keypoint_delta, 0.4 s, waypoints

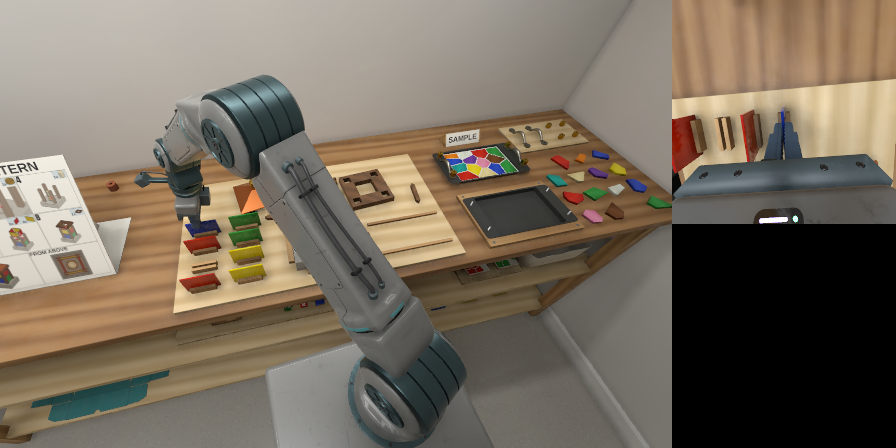R -365 613 491, -18 98 -4, -22 0 97, 3. Camera 682, 0 78 62, 100 0 0

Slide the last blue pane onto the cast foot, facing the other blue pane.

R524411502498499504500499495
